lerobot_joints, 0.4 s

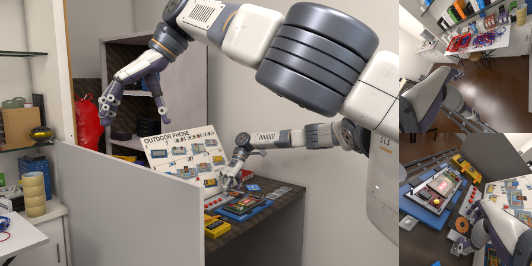R joints -23 75 19 55 119 -78 -94, 347 -682 830, 1 -1 -100, 69 72 0, 43, tips 13 7 116, 15 85 117, 6 44 74, -10 41 65, -22 39 59. L joints 116 -2 -85 60 -102 89 -118, 617 -91 1225, 0 0 -100, -100 0 0, 96, tips 15 12 123, 21 -106 124, 4 -106 125, -13 -107 122, -28 -104 102. Torso joints 674. Base. Camera 498 531 1311, -1 -98 -18, -100 1 -1
{"right_j1.pos": -22.8, "right_j2.pos": 74.7, "right_j3.pos": 19.2, "right_j4.pos": 55.3, "right_j5.pos": 118.7, "right_j6.pos": -77.8, "right_j7.pos": -93.6, "right_grip.pos": 45, "right_thumb_x.pos": 13.1, "right_thumb_y.pos": 6.7, "right_thumb_z.pos": 115.8, "right_index_x.pos": 15.3, "right_index_y.pos": 85.3, "right_index_z.pos": 117.2, "right_middle_x.pos": 6.5, "right_middle_y.pos": 44.0, "right_middle_z.pos": 73.8, "right_ring_x.pos": -9.7, "right_ring_y.pos": 40.9, "right_ring_z.pos": 65.3, "right_little_x.pos": -21.8, "right_little_y.pos": 39.5, "right_little_z.pos": 58.7, "left_j1.pos": 116.1, "left_j2.pos": -1.8, "left_j3.pos": -84.9, "left_j4.pos": 60.3, "left_j5.pos": -102.1, "left_j6.pos": 89.3, "left_j7.pos": -118.3, "left_grip.pos": 100, "left_thumb_x.pos": 15.0, "left_thumb_y.pos": 12.0, "left_thumb_z.pos": 123.1, "left_index_x.pos": 21.1, "left_index_y.pos": -105.6, "left_index_z.pos": 124.2, "left_middle_x.pos": 4.0, "left_middle_y.pos": -106.2, "left_middle_z.pos": 125.3, "left_ring_x.pos": -12.6, "left_ring_y.pos": -106.9, "left_ring_z.pos": 121.5, "left_little_x.pos": -28.2, "left_little_y.pos": -104.4, "left_little_z.pos": 102.2, "t1.pos": 673.6, "forward.pos": 0.0, "left.pos": 0.0, "turn_left.pos": 0.0}

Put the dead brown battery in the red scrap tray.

{"right_j1.pos": -43.1, "right_j2.pos": 66.9, "right_j3.pos": 45.2, "right_j4.pos": 74.0, "right_j5.pos": 108.7, "right_j6.pos": -69.7, "right_j7.pos": -70.0, "right_grip.pos": 45, "right_thumb_x.pos": 15.2, "right_thumb_y.pos": 7.8, "right_thumb_z.pos": 115.7, "right_index_x.pos": 15.0, "right_index_y.pos": 84.9, "right_index_z.pos": 116.9, "right_middle_x.pos": 6.5, "right_middle_y.pos": 44.0, "right_middle_z.pos": 73.9, "right_ring_x.pos": -9.8, "right_ring_y.pos": 40.0, "right_ring_z.pos": 65.7, "right_little_x.pos": -20.8, "right_little_y.pos": 39.5, "right_little_z.pos": 59.7, "left_j1.pos": 116.2, "left_j2.pos": -1.8, "left_j3.pos": -84.9, "left_j4.pos": 60.3, "left_j5.pos": -102.1, "left_j6.pos": 89.3, "left_j7.pos": -118.2, "left_grip.pos": 100, "left_thumb_x.pos": 15.0, "left_thumb_y.pos": 12.0, "left_thumb_z.pos": 123.1, "left_index_x.pos": 21.1, "left_index_y.pos": -105.6, "left_index_z.pos": 124.2, "left_middle_x.pos": 4.0, "left_middle_y.pos": -106.2, "left_middle_z.pos": 125.3, "left_ring_x.pos": -12.6, "left_ring_y.pos": -106.9, "left_ring_z.pos": 121.5, "left_little_x.pos": -28.2, "left_little_y.pos": -104.4, "left_little_z.pos": 102.2, "t1.pos": 673.5, "forward.pos": 0.1, "left.pos": 0.2, "turn_left.pos": 0.0}
